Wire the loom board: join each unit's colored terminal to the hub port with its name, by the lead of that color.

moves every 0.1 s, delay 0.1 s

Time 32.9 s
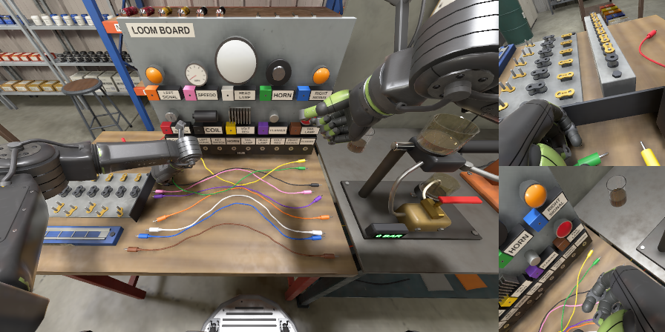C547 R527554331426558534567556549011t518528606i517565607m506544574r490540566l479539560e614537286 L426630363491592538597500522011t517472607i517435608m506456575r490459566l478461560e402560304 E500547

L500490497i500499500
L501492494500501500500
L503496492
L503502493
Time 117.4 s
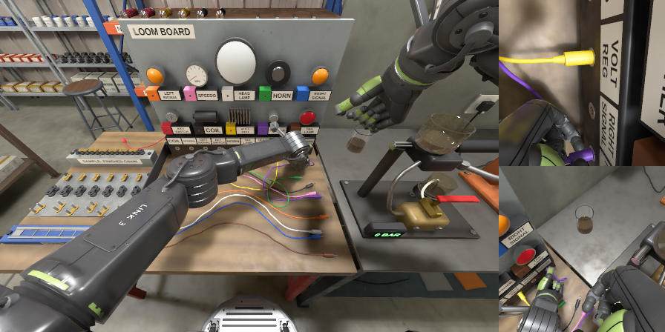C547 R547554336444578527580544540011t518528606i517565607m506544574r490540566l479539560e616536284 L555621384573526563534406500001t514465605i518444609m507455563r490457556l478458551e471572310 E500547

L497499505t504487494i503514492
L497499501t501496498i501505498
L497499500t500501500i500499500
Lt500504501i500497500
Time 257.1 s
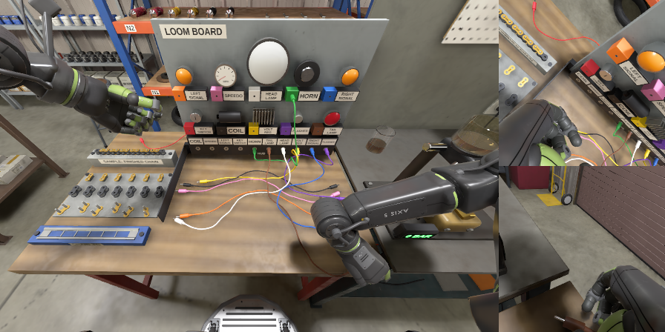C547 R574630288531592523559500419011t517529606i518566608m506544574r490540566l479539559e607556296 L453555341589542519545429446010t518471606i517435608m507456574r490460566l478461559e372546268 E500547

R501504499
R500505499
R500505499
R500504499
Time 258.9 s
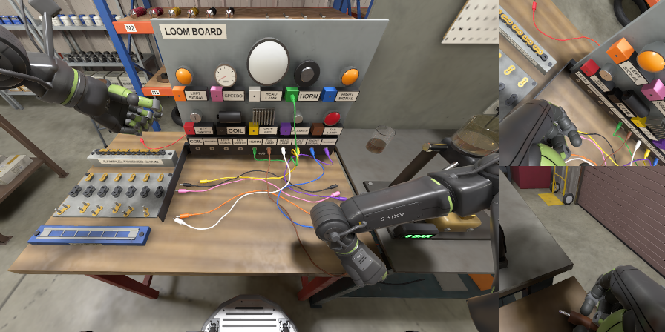C547 R574634288531592523559500419003t517533606i518560608m506544574r490540566l479539559e607558296 L453555341589542519545429446010t518471606i517435608m507456574r490460566l478461559e372546268 E500547

R501501499t500502500i500495500
Rt500499499i500499499r500500499
Rt500502498i500498498m500500498r500500498l500500499
Rt501504497i501496497m500500497r500500497l500500497
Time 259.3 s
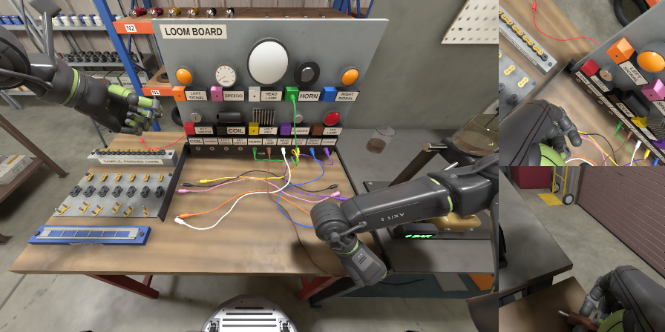C547 R574634288531592523559500419002t517534605i519558607m506544573r491540565l479539559e607558296 L453555341589542519545429446010t518471606i517435608m507456574r490460566l478461559e372546268 E500547

Rt501505498m500500497r500500497
Rt501505499i501495499m500500497r500500497l501500497
Rm500500497r500500497
Ri501494498m500500497r499500497l501501498
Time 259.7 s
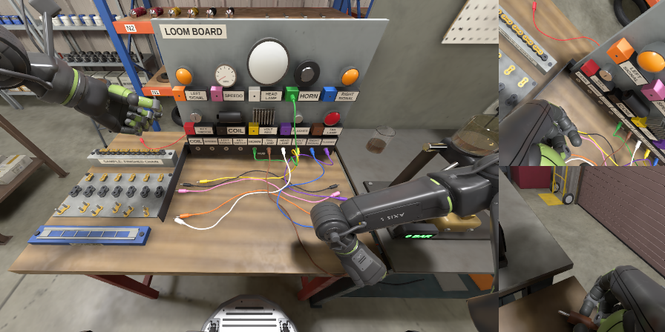C547 R574634288531592523559500419001t518534606i519557607m506544570r491540562l479539556e607558296 L453555341589542519545429446010t518471606i517435608m507456574r490460566l478461559e372546268 E500547

Rt500505498m500500497r499500497l500500498
Rm500500497l500500498
Rm500500497r500501497l500500498
hold
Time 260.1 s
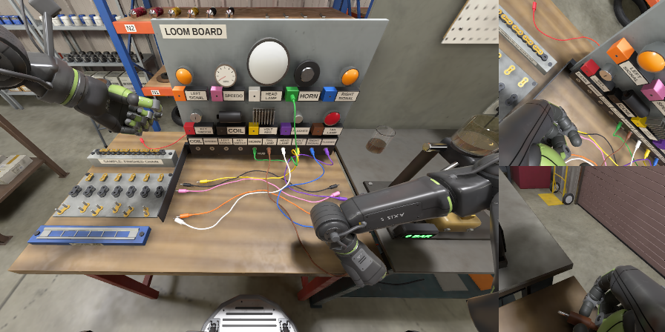C547 R574634288531592523559500419001t518534606i519557607m506544566r490540559l479540553e607558296 L453555341589542519545429446010t518471606i517435608m507456574r490460566l478461559e372546268 E500547

Rm500501497l500501498
hold
R500500500t501507497i501493497r500501499l500501499
R500494503t501511494i502489494m500500501r500502500l500501500
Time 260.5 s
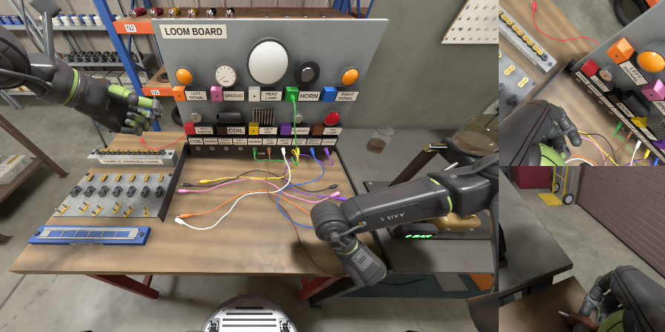C547 R574634288531592523559500419001t518535606i519557607m506545563r490541557l478541551e607558296 L453555341589542519545429446010t518471606i517435608m507456574r490460566l478461559e372546268 E500547

R500488508t502514492i503486492r500502500
R500481515t501511495i501490495m500501500r499501499l500501500
R499476521501499500500t500506497i500494497
R498472528503497502500t501506498m500500499e499475500
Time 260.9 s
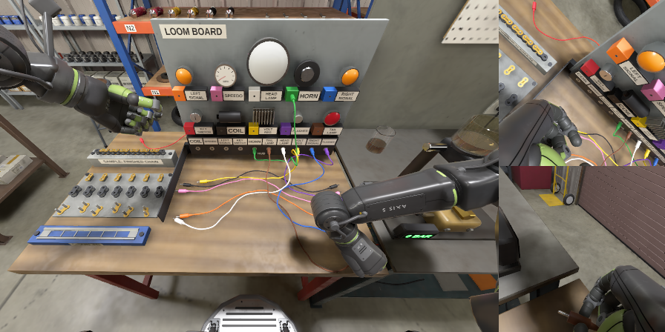C547 R574627295531592524560501420001t518535606i519556608m506546563r490543556l478542551e607553296 L453555341589542519545429446010t518471606i517435608m507456574r490460566l478461559e372546268 E500547

R496470533505495504500e500466499
R495470535507492507500e503470494
R493472535509489509500t501507497e507479490
R492475535511488510500t501509496i502492496e510486488
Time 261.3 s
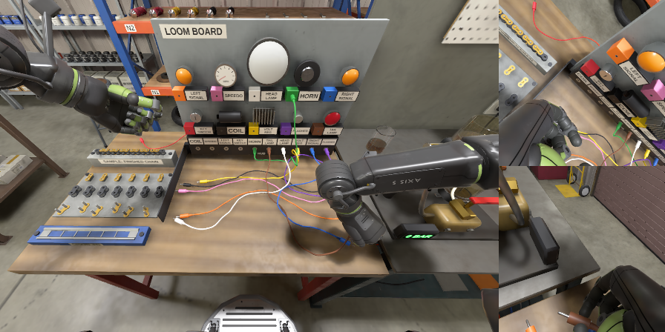C547 R571615310518592535567514428001t518535606i519556608m506545563r489543556l478542551e609542293 L453555341589542519545429446010t518471606i517435608m507456574r490460566l478461559e372546268 E500547

R492478535511489510500t501507496i502493496e508489489
R491483532510489510500t501508496i502492495e508492490
R490485530511488510500t501507497i501493496
R490488530511488510500t501506497i500494496
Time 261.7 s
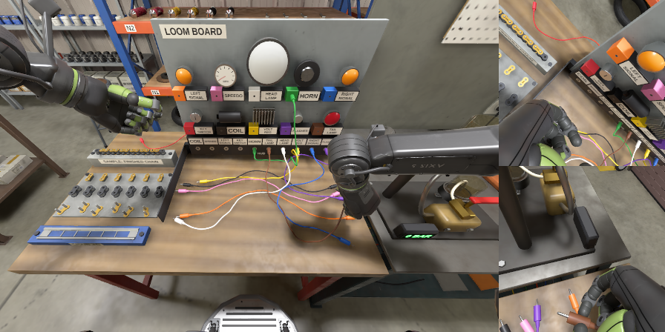C547 R566607325497586550575535444001t518535606i520556608m506545563r489543556l478542551e612538289 L453555341589542519545429446010t518471606i517435608m507456574r490460566l478461559e372546268 E500547

R491492530511489510500t501507497i500492496
R492495533511489510500i500493496
R492496536510489510500t501508496i501492495
R493498539510488510500t501507497i502493496
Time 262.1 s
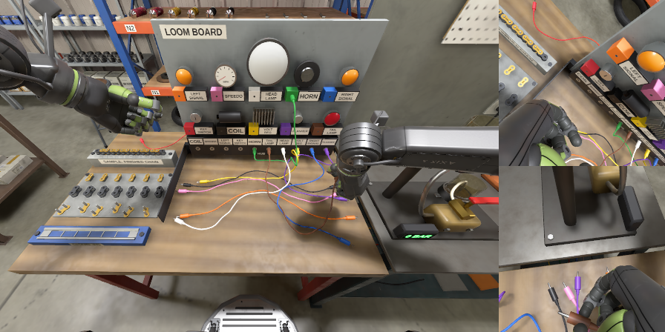C547 R561605341476576560576554463001t518535606i519556608m506545563r489543556l478542551e615540286 L453555341589542519545429446010t518471606i517435608m507456574r490460566l478461559e371546268 E500547

R494499539511488510500t501508496i502492495
R495500537511489510500t501510495i502490494
R497500536511489510500t501511494i501489493
R498501534510489510500t502513493i502488492
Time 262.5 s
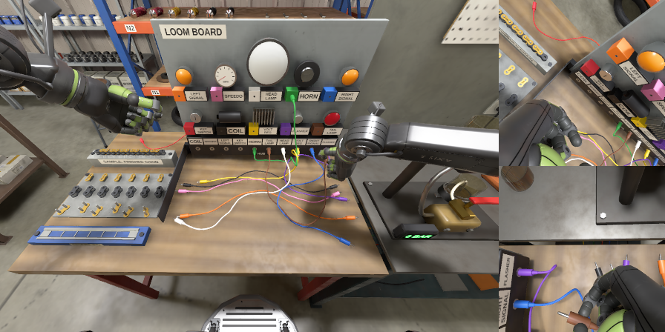C547 R557604358454561565571569486001t518535606i519556607m506545563r489543556l478542551e618544284 L453555341589542519545429446010t518471606i517435608m507456574r490460566l478461559e371546268 E500547

R499500531509490509500t502514493i503486492
R500500529506493507500
R500500527503497503500t502515492i503485491
R500500522501499501500t502514493i503487492
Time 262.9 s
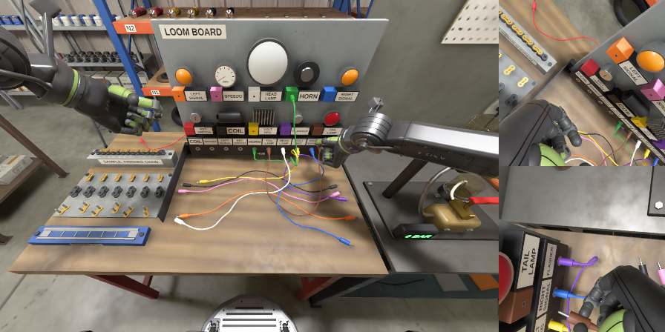C547 R556604371442550565565576499000t518535606i519556608m506545563r489543556l478542551e617548285 L453555341589542519545429446010t518471606i517435608m507456574r490460566l478461559e371546268 E500547

R500499517t501509496i502491495r500501499l500500499
R500499508t500506497i501493496
R500499502
Rt501507497l501500500
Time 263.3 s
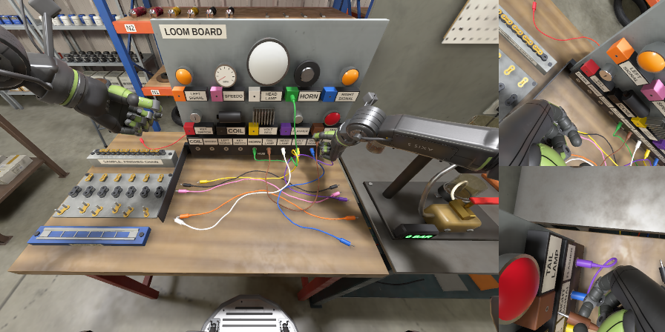C547 R556604376442549564565576500001t518535606i519556608m506545563r490543555l478542550e615548288 L453555340589542519545429446010t518471606i517435608m507456574r490460566l478461559e371546267 E500547

hold
hold
R501498500
R501497502
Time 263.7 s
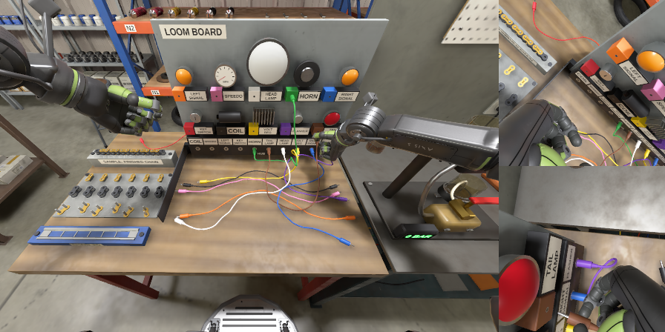C547 R557604376442549565565576500001t518535606i519556608m506545563r490543555l478542550e615548288 L453555340589542519545429446010t518471606i517435608m507456574r490460566l478461559e371546268 E500547

R502496503
R502496503
R501496503
R501497503
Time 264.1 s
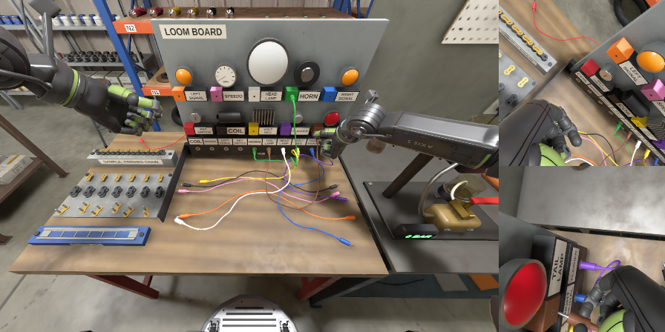C547 R557603378442549565564576500001t518535606i519556608m506545563r490543555l478542550e614548288 L453555340589542519545429446010t518471606i517435608m507456574r490460566l478461559e371546268 E500547

R501498503
R501498502
R502497501
R503495500
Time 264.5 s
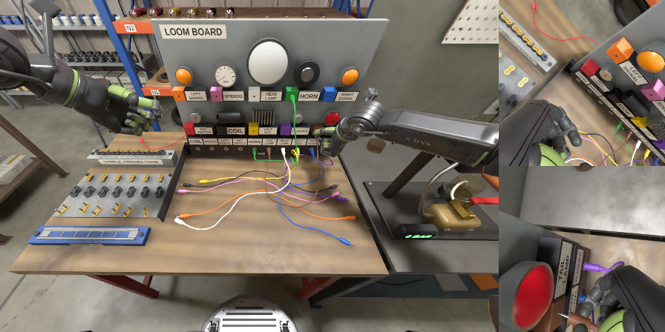C547 R558602380442549564565576500001t518535606i519556608m506545563r490543555l478542550e614547289 L453555340589542519545429446010t518471606i517435608m507456574r490460566l478461559e371546268 E500547

R504495500
R504495500
R503496501t501509496i502491495
R502497502t501511495i502489494
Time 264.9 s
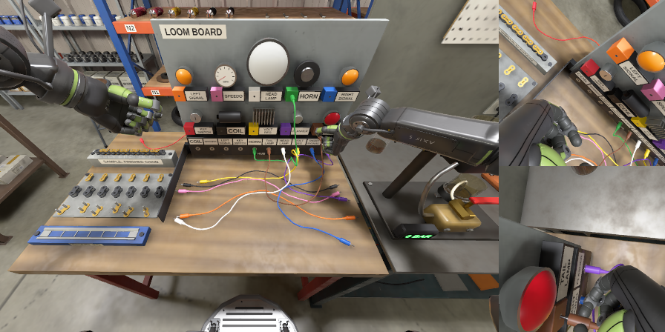C547 R559601380442550564564576500001t517535606i518556608m506545563r490543555l478542550e614547289 L453555340589542519545429446010t518471606i517435608m507456574r490460566l478461559e371546268 E500547

Rt502512494i503488493
Rt502514493i503486492
Rt502515492i503485491
Rt503516491i504484490
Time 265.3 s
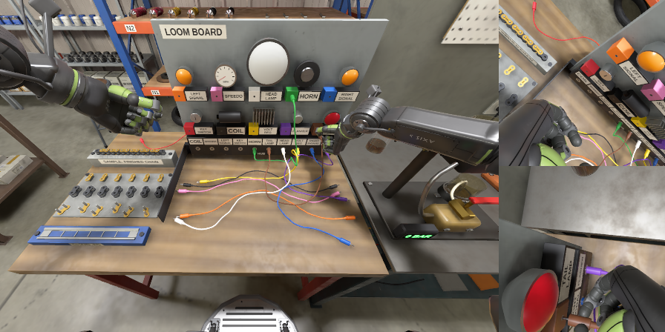C547 R559601380442550564564576500001t517535606i518557609m506545563r490543555l478542550e614547289 L453555341589542519545429446010t518471606i517435608m507456574r490460566l478461559e371546268 E500547

hold
hold
hold
R500498501t503518490i504482488
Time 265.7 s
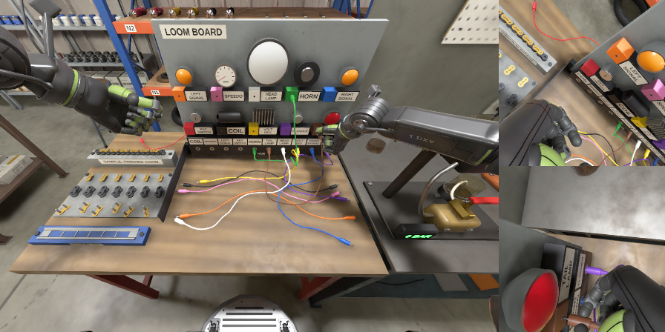C547 R559601380442550564564576500001t517535606i518557609m506545563r490543555l478542550e614547289 L453555341589542519545429446010t518471606i517435608m507456574r490460566l478461559e371546268 E500547

R500498504t503519489i504482487
R500497506
R500497507i504481487
R501497508
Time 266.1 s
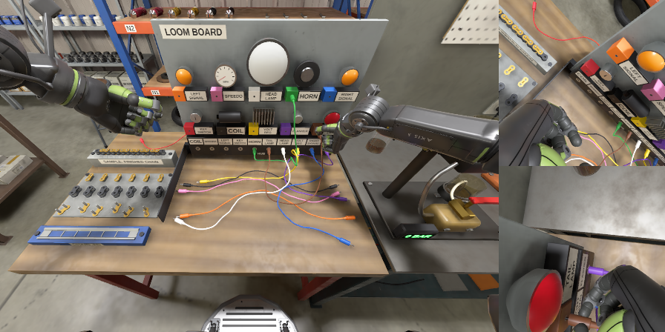C547 R559601382442550564565576499000t516536606i518557609m506545563r490543555l478542550e613547290 L453555341589542519545429446010t518471606i517435608m507456574r490460566l478461559e371546268 E500547

R501498509
R501498509
hold
R501498507
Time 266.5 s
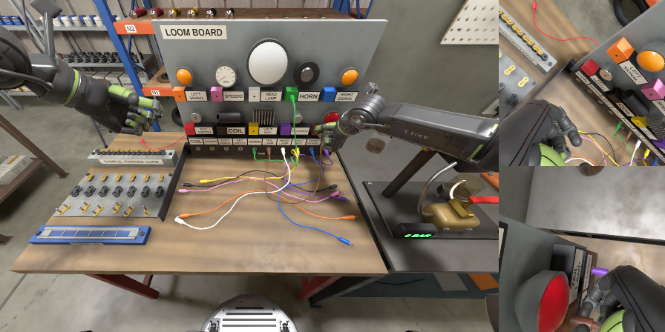C547 R559601384442550564564576499000t515536606i518557609m506545563r490543555l478542550e612547292 L453555341589542519545429446010t518471606i517435608m507456574r490460566l478461559e372546269 E500547

R501499508
R501499509
R501499509
R501499510
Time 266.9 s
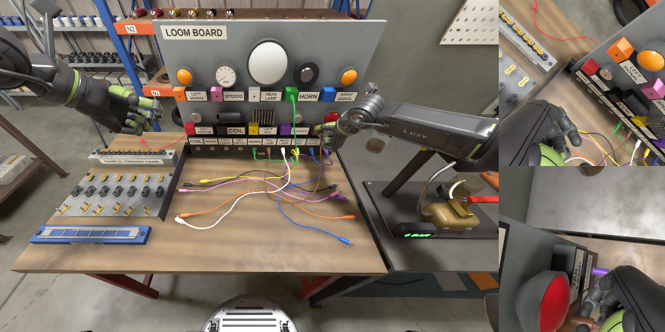C547 R559601385442550564565576499000t515536606i518557609m506545563r490543555l478542550e612547293 L453555341589542519545429446010t518471606i517435608m507456574r490460566l478461559e372546269 E500547

hold
hold
R501499504
R500499500t505515492i503484489m500500501r500499502l500499501
R500499500t504505497i501495494m500499505r500498504l501498505
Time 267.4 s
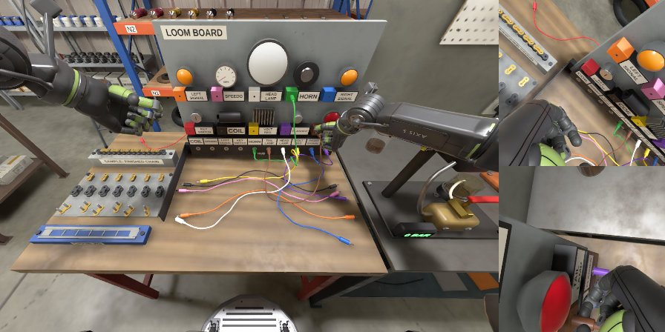C547 R559601384442550565564576499000t514536606i519557609m506545563r490543555l478542550e612547292 L453555341589542519545429446010t518471606i517435608m507456574r490460566l478461559e372546269 E500547

Rt503496500i499505498m500499509r500497508l501497506
Rt503493502i499508499m500501507r500499505l501499505
Rt503492503i499508501m500500503r500500503
Rt501496501m500500502r500500504l500500502
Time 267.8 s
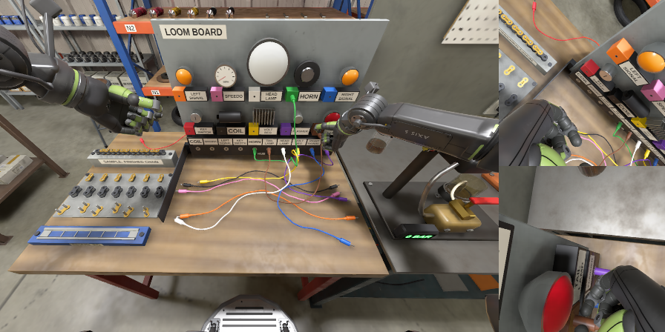C547 R559600384442549565564576500008t517531606i518563607m506545571r490541562l479539556e612547291 L453555341589542519545429446010t518471606i517435608m507456574r490460566l478461559e371546268 E500547

Ri500501500m500499503r500500504
Rt499501499r500500505l500500502
Rr500500505
Rm500500502l501500501
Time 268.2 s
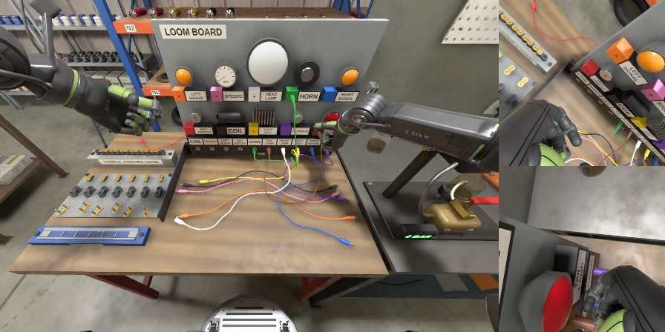C547 R559600384442549565564576500011t518529607i518566608m506543573r490540566l478539559e612547291 L453555340589542519545429446010t518471606i517435608m507456574r490460566l478461559e371546268 E500547

hold
hold
R502499491t500494500i499506500
R504496483t498485505i497517506m499500501r500500501
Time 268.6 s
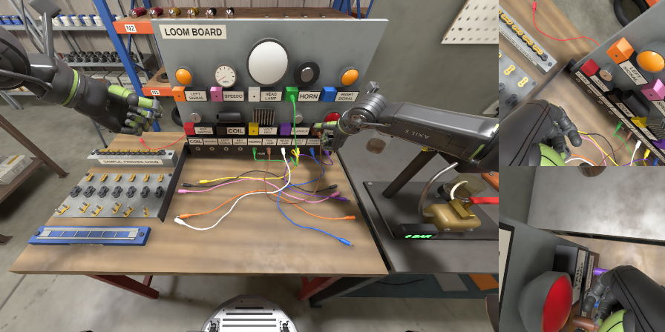C547 R559600383442549564564576500011t517529606i518566608m506543575r490540568l479539559e613547290 L453555341589542519545429446010t518471606i517435608m507456574r490460566l478461559e371546268 E500547

R506491474t497483512i498519514
R507486468500501500500t497484513m500500499r500500498
R508484468497504498500i500506506
R507484473494507496500i500503501r500500498
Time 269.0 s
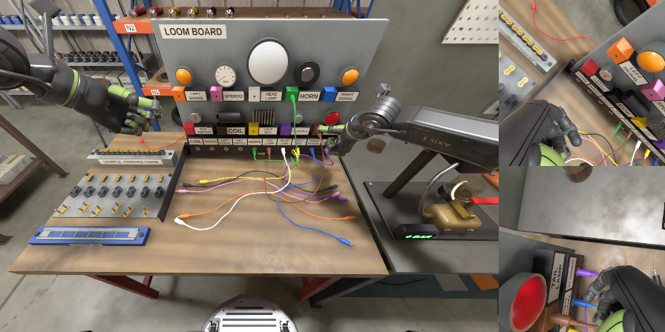C547 R562596370444551565565576496042t514508620i515586622m506543574r490540568l479539559e619546281 L453555340589542519545429446010t518471606i517435608m507456574r490460566l478461559e371546268 E500547

R505486479491510494500t499500501
R503488483488512493500t501500500i500501500r500500499
R502490484487513492500t501498500
R503491485488513492500t501498500e485484515
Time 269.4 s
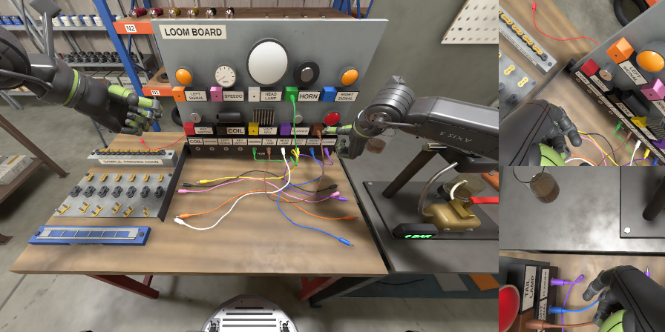C547 R565592363458564564570568477044t514507621i515588622m506543574r490540567l479539559e617541284 L453555341589542519545429446010t518471606i517435608m507456574r490460566l478461559e371546268 E500547

R503492485488513492500e485484514
R503493485488513492500
R503495486488513492500
R503497487488513492500
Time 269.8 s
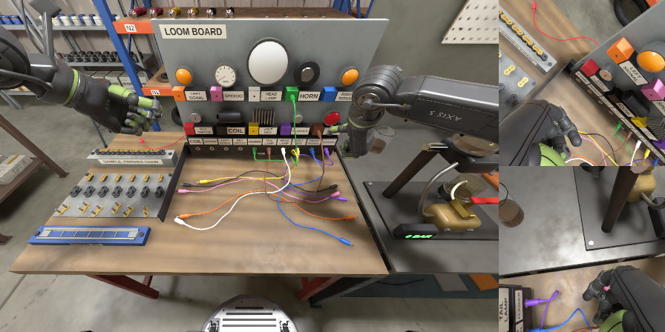C547 R567589356479579558570553453045t515506621i515588622m506543574r490540567l479539559e611535290 L453555340589542519545429446010t518471606i517435608m507456574r490460566l478461559e371546268 E500547

R503498487488512492500
R503500487488512492500
R503502488488513492500e480488513
R503504488488513492500e477483512
